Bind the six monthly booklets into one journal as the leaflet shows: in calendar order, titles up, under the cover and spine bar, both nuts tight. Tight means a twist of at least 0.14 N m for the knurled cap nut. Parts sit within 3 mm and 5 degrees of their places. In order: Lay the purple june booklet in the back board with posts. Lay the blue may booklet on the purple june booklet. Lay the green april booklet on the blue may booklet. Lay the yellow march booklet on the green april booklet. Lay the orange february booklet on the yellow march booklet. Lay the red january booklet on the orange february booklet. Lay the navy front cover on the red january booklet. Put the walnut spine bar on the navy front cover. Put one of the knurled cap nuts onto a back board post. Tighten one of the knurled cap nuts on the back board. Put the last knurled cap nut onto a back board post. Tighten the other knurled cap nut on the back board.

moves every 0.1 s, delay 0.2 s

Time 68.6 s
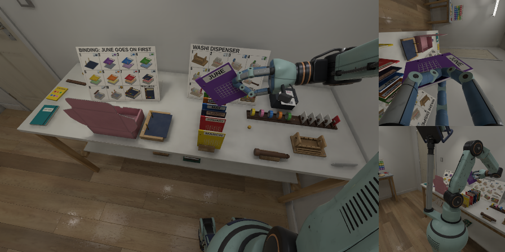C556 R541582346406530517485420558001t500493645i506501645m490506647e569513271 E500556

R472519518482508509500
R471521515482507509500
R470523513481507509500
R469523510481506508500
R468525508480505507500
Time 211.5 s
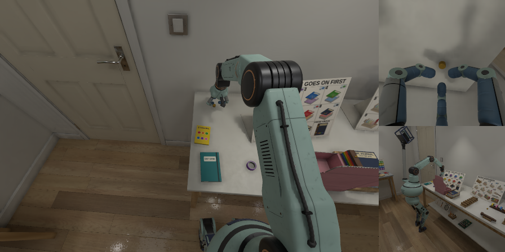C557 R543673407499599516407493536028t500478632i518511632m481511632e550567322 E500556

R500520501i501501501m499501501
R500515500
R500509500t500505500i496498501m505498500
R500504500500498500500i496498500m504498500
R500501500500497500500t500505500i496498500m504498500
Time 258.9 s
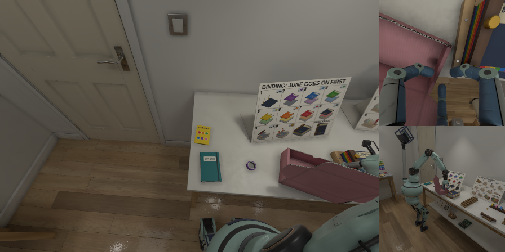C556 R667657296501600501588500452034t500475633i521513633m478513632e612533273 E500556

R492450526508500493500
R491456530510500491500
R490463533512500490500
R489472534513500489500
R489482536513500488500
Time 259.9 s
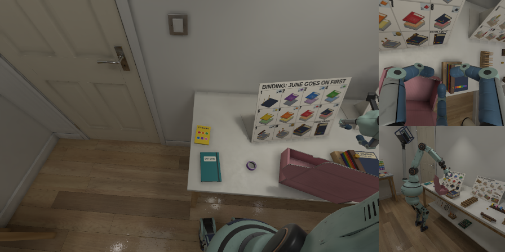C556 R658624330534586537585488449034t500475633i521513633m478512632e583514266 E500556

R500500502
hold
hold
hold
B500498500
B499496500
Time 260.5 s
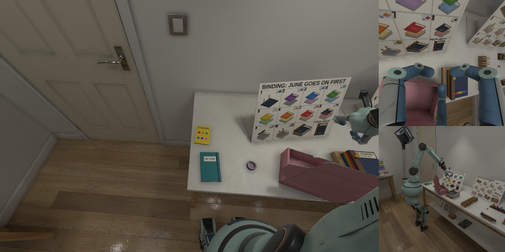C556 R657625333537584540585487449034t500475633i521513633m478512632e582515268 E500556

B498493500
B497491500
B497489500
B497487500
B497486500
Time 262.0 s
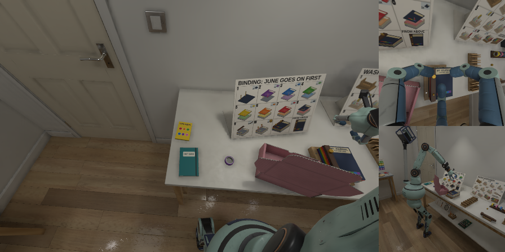C557 R657625333537584540585487449034t500475633i521513633m478512632e583515268 E500556

B491466500
B491465500
B491465500
B491464500
B490463500
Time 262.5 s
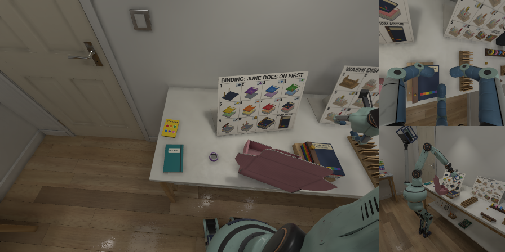C556 R657625333537584540585487449034t500475633i521513633m478512632e580515268 E500556

B490462500
B490461500
B490461500
B490461500
B490460500
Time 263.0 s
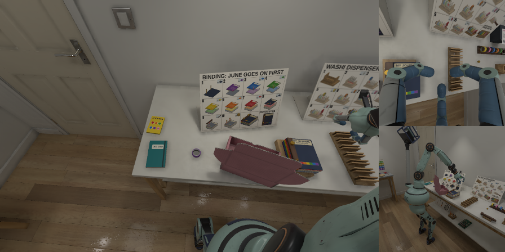C556 R657625333537584540585487449034t500475633i521513633m478512632e580515268 E500556

B490460500
B489459500
B489459500
B490461500
B490460500
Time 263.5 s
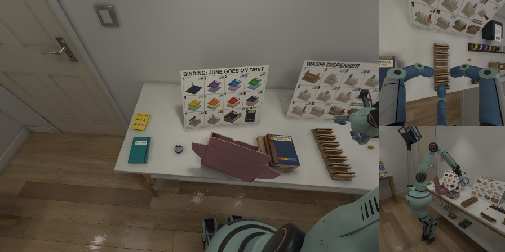C556 R657625333537584540585487449034t500475633i521513633m478512632e580515268 E500556

B490461500
B490462500
B491463500
B491464500
B491464500
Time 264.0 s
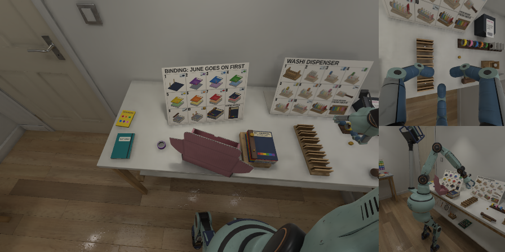C556 R657625333537584540585487449034t500475633i521513633m478512632e580515268 E500556

B491464500
B491465500
B491468500
R499500500500500499500 B492469500
B492470500
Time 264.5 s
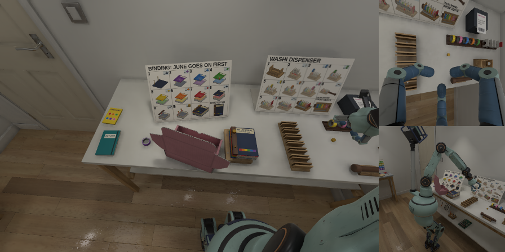C556 R657625333537584540585487449034t500475633i521513633m478512632e580515268 E500556

R500500500 B493472500
R500500500 B493474500
B493474500
B494476500
B495478500
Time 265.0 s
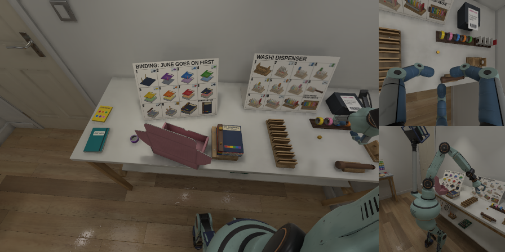C556 R657625333537584540585486449034t500475633i521513633m478512632e581515268 E500556

B495480500
B495482500
B496484500
B496486500
B497488500
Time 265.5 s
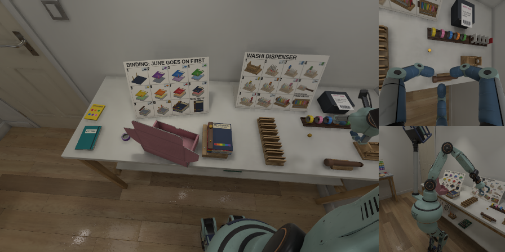C556 R657625333537584540585487449034t500475633i521513633m478512632e581515268 E500556

B498490500
B498492500
B498495500
B499497500
hold
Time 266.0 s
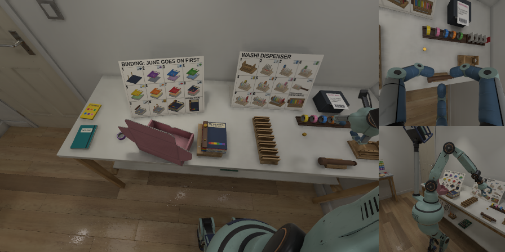C557 R657625333537584540585487449034t500475633i521513633m478512632e582515268 E500556

hold
hold
hold
R500500500499499499500t500501500i499499500m501500500
R499499505496491497500t500502499i497498499m502499499
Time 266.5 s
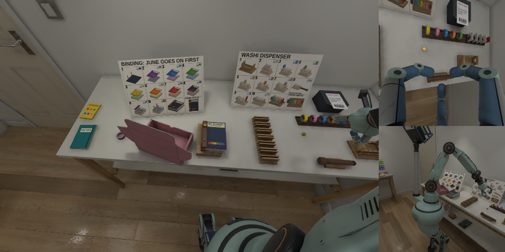C556 R657625333537584540585486449034t500475633i521513633m478512632e582515268 E500556

R499499509492482493500t500504498i494496497m506497498
R499500512487473490500t500501499i498499499m502499499
R498502513485468488500i501501501m500500501
R498504512484465487500t500498501
R498506512485465487500t500499501
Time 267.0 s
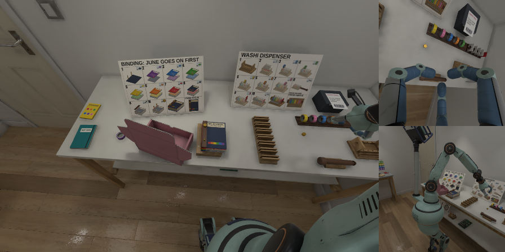C556 R656625337535585539594470481027t500478632i518510631m481511631e583516269 E500556

R499509512486465487500
R499511511485464487500i501500500
R498515511485463488500
R498518511486464488500
R499523512487464488500
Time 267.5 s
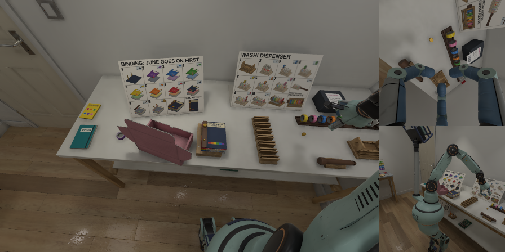C556 R656629343531588536576454546031t500476633i520512633m480511633e586519274 E500556

R499528512488464489500
R499536512488465489500
R498543511489467489500
R498549510491471491500
R499551509492477493500
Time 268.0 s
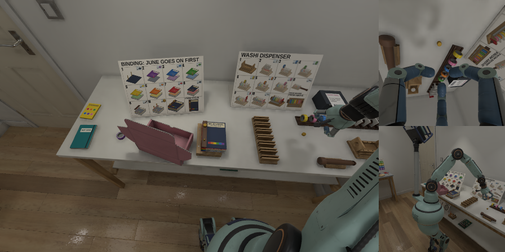C556 R655646350526591533511463592031t500476633i521512633m480511633e593527284 E500556

R500542507495485495500
R499525504498492498500
R499512501
hold
R500500500
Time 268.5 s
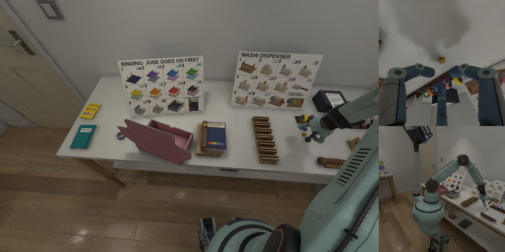C556 R654667353524592532478473594031t500476633i521512633m480511633e600541294 E500556

hold
hold
R501505504496502505500t500502499i497499499m502499499
R503510507490505510500t500504498i494497497m505497497
R505513508486507512500t500502499i498499499m502499499
R506514508485508513500t500500501i501500501m499500501
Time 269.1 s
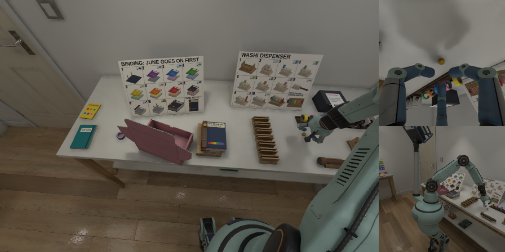C556 R654668354522593530480474595030t500477633i520512633m480511633e601543296 E500556

R506514507486508512500
R505515506488507510500t500499501
R503517504492504507500
R501518502
R500515500
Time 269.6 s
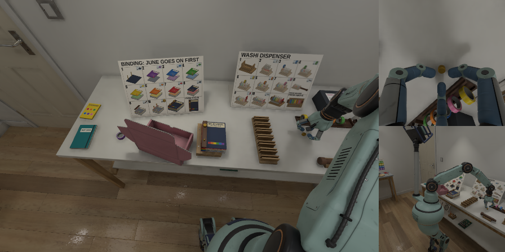C556 R656676357503600503497497600028t500478633i519511633m481510633e608561303 E500556

R499510500
R500506500t500505500i495497500m505498500
R500502500500498500500
R500500500500497500500t500505500
R500500500500496500500t500504500i495497500m505497500
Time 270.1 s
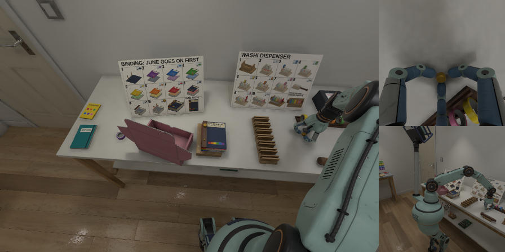C556 R657683357500600500498500600027t500479633i519511633m481510633e610567306 E500556

R500500500500496500500t500504500i495497500m504497500
R500500500500497500500t500501500i495497500m501500500
R500498500500498500500t500500499i498499498m502499498
R500496500t500502497i496498496m505497496
R500490500t500504497i495498495m507496495
